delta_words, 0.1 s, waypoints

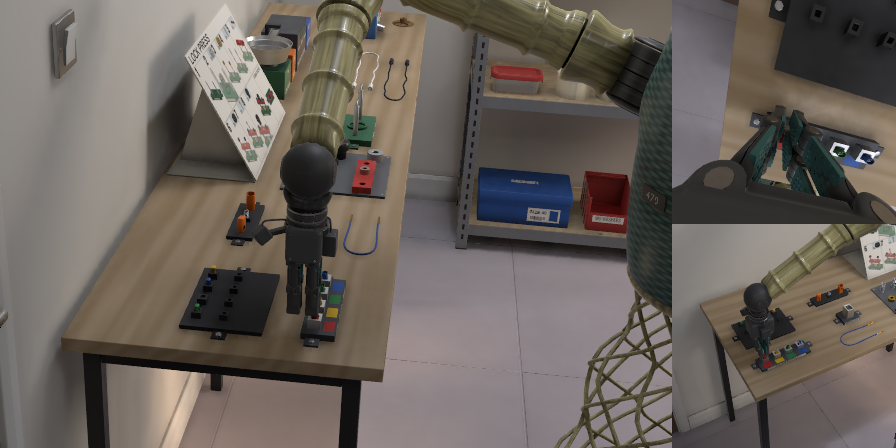R -8 907 1572, 0 100 0, 11 0 99, 8. Base. Camera 962, 2 44 90, 100 -5 0

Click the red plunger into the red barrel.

R right 1 down 12 away 1 tipaway 0 close 3 B501500500
